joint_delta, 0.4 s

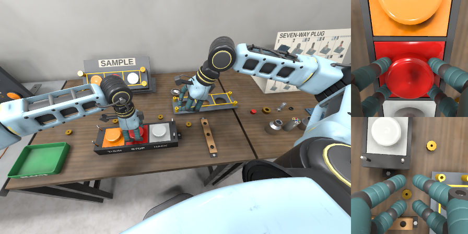R joints 87 76 -81 128 98 -74 65, 409 -202 150, 16 33 -93, 97 -24 8, 6, tips 18 -11 131, 19 11 131, -19 11 131, -19 -11 131. L joints 92 18 -99 97 -89 82 61, 427 4 66, 0 0 -100, 95 -30 0, 42, tips 19 29 131, 19 -29 131, -19 -29 131, -19 29 131. Torso joints 688. Base. Camera 121 -32 529, 54 -24 -80, -41 -91 0

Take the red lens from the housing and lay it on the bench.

R499499500500499500501501t500500500i500500500m500501500r500500500 L506500505501506506500486t500488497i500519495m500518495r500482495 B500500500
